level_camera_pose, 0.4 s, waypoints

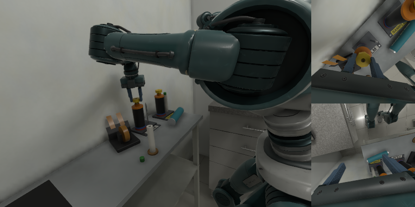R 257 68 814, 0 100 0, -61 0 -80, 110. L -123 204 727, 1 99 14, 100 0 -8, 40. Base. Camera 385, -3 31 95, 99 11 0
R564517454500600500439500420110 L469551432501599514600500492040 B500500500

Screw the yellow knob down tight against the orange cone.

L469551432512599508554500416033
